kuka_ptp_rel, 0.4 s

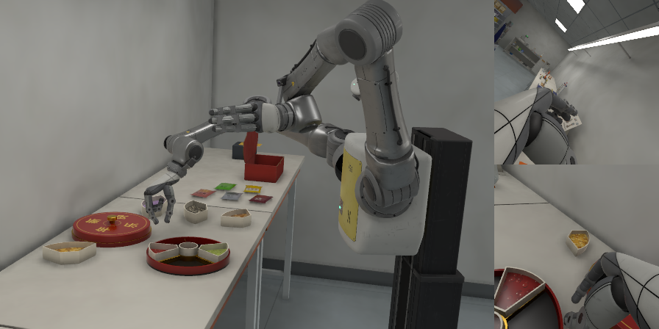R joints 86 71 -93 94 -83 38 -145, 651 -205 91, -14 25 -96, 98 20 -8, 6, tips 16 34 134, 17 67 135, 6 47 80, -11 43 71. L joints 159 61 -118 138 -114 106 21, 490 224 479, 99 -2 -13, -4 -99 -14, 104, tips 9 10 133, 25 -112 135, 6 -113 135, -11 -113 131. Torso joints 664. Base. Camera 487 1536 670, -5 -97 -22, -100 4 4

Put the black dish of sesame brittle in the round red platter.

R: PTP_REL {A1 6.74, A2 4.77, A3 -6.24, A4 4.25, A5 -14.83, A6 11.73, A7 -1.77}
R: GRIP(5.8)
L: PTP_REL {A1 -0.27, A2 -0.24, A3 -0.02, A4 0.19, A5 -0.05, A6 0.12, A7 0.51}
SET_torso({t1 2.2})
